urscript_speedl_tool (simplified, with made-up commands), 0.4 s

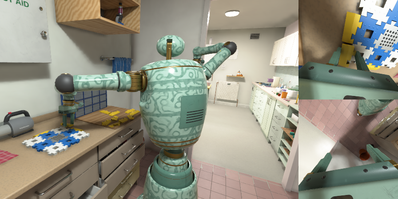R 409 117 1391, 0 100 0, -86 0 -51, 110. L -502 408 942, -4 99 -11, -37 -12 -92, 44. Base. Camera 445, 1 24 97, 100 -4 0

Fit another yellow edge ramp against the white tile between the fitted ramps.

right: speedl(in_tool([0.000, 0.000, 0.000, 0.00, 0.00, 0.00]), a=5)
right: rq_move(0)
left: speedl(in_tool([0.002, -0.003, 0.005, -0.02, 0.00, -0.01]), a=5)
left: rq_move(169)
set_base([0.000, 0.000, 0.000])
